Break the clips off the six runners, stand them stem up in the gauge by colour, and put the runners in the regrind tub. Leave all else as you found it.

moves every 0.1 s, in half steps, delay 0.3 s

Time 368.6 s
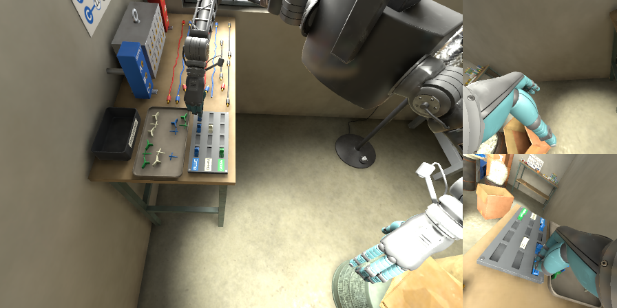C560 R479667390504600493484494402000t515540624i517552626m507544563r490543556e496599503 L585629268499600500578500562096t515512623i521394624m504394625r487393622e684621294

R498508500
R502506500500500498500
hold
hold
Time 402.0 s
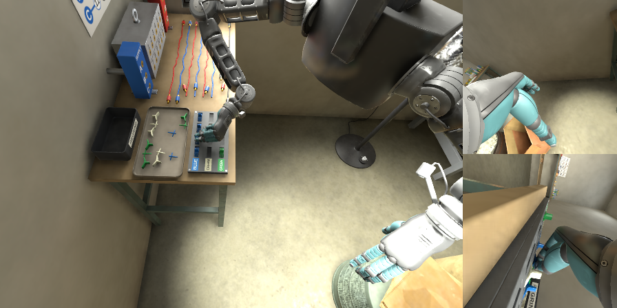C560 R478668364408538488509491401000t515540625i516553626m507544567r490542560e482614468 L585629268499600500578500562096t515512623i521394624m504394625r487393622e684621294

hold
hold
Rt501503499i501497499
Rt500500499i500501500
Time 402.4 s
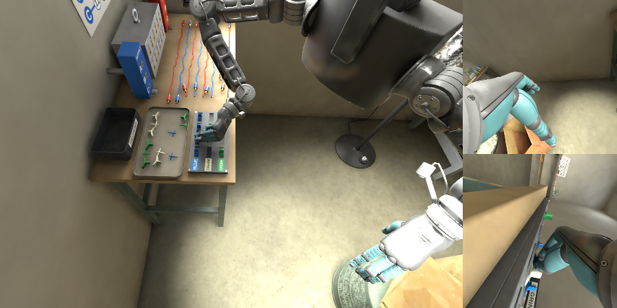C560 R478668364408538488509491401000t515540625i516553626m507544568r490542560e482614468 L585629268499600500578500562096t515512623i521394624m504394625r487393622e684621294

Rt500498500i500502500
Rt500496500i499506501
Rt500492499i498513500m500500502r500499502
Ri498516500m500500504r500499504
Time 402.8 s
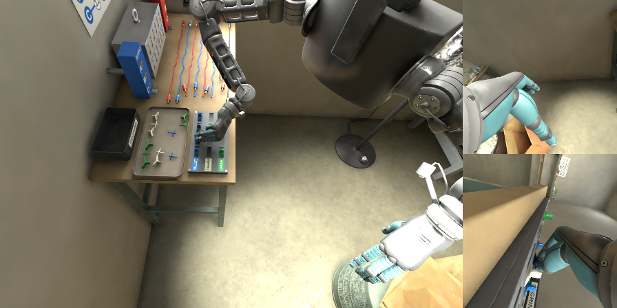C560 R478668364408538488509491401000t515538625i517553626m507544568r490542560e482614468 L585629268499600500578500562096t515512623i521394624m504394625r487393622e684621294

Rt500496499i498510499m500500505r500499504
Ri500500499m500500502r500499504
R500490498t500501500m499500502
R500472500
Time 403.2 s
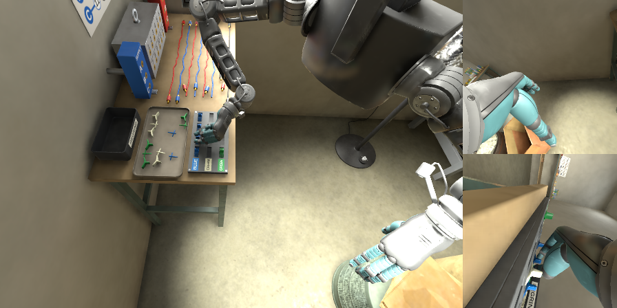C560 R478668364408538488509491401008t515531624i515565626m507544571r490541563e482614468 L585629268499600500578500562096t515512623i521394624m504394625r487393622e684621294

R488460490500504496500i500498500m500500502
R464458470498512490500
R441468449498520482500e489478456
R423480435498526478500e489482436
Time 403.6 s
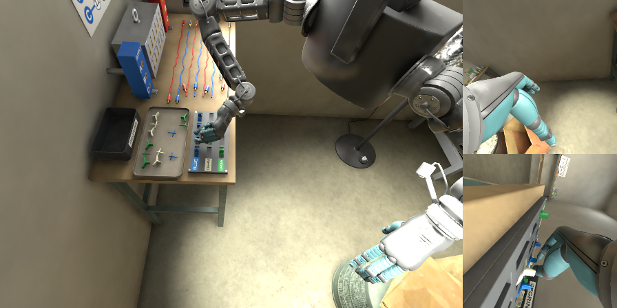C560 R478664364408538488509491401007t515532624i515563626m506544573r490540566e482613469 L585629268499600500578500562096t515512623i521394624m504394625r487393622e684621294

R415490429498528476500e491486430
R413496427496530474500e497498422
R419500433496528476500e501500424
R431508441496524480500e503500434
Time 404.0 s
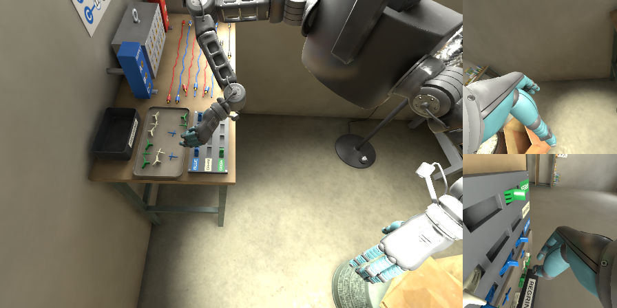C560 R465659354413549501493490401006t515532624i515562626m507544574r490540566e480609461 L585629268499600500578500562096t515512623i521394624m504394625r487393622e684621294

R451516459498516486500e505504450
R474526480
R494526496
R500516502
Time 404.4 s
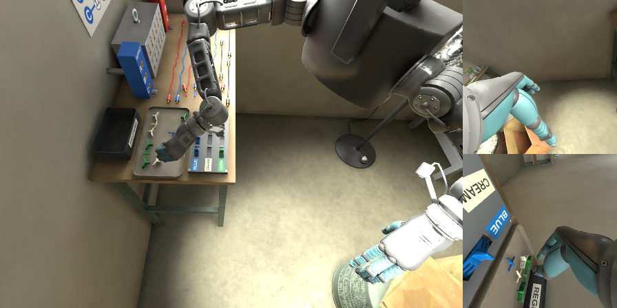C560 R450661342423562516473490404006t515532624i515562626m507544574r490540566e480608446 L585629268499600500578500562096t515512623i521394624m504394625r487393622e684621294

hold
R500502500
hold
hold
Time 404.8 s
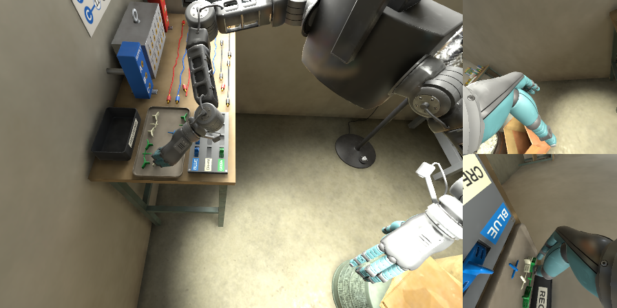C560 R448664341425564517471491405006t515532624i515562626m507544574r490540566e480610443 L585629268499600500578500562096t515512623i521394624m504394625r487393622e684621294

hold
hold
R500514500500502500500
R500526500
R500530498502502498500
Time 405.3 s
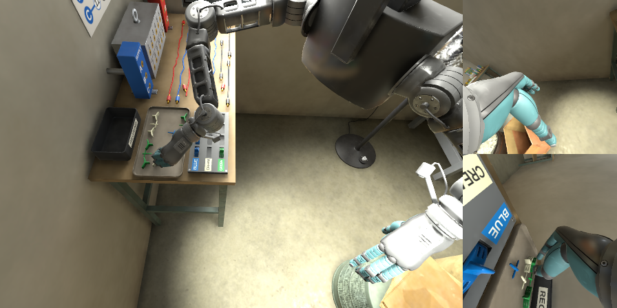C560 R448665341424563517471491405006t515532624i515562626m507544574r490540566e480610443 L585629268499600500578500562096t515512623i521394624m504394625r487393622e684621294

R500522498
R500514500500502500500
hold
hold
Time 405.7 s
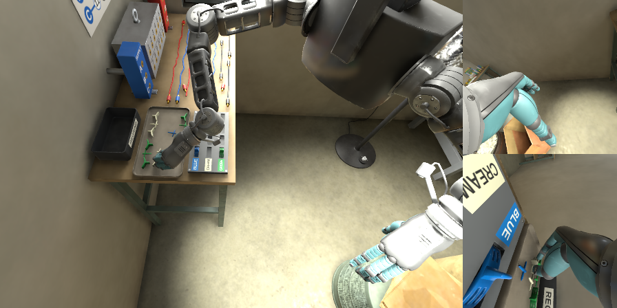C560 R448669340425564518470492405006t515532624i515562626m507544574r490540566e481612441 L585629268499600500578500562096t515512623i521394624m504394625r487393622e684621294

hold
Rt501503501i501494500
hold
Rt501504500i501494500
Rt501506500i501494500
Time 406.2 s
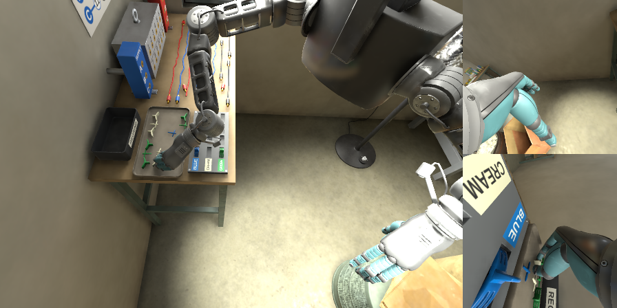C560 R448670340425564518469491405006t514532624i515562626m507544574r490540566e481613441 L585629268499600500578500562096t515512623i521394624m504394625r487393622e684621294

Rt500506500i500494500
Rt500505500
Rt500502499i500497499
Rt501506498i501493498m500500499
